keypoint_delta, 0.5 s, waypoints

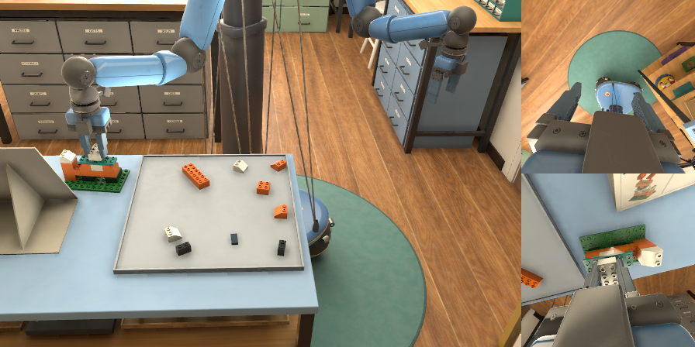R -414 740 1063, 0 100 0, -100 0 7, 30. L 560 691 1330, 0 100 0, -74 0 -67, 94. Base. Camera 1698, 1 60 80, 100 -2 0

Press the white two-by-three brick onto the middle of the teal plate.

R500515500490500500510500499 B500500500
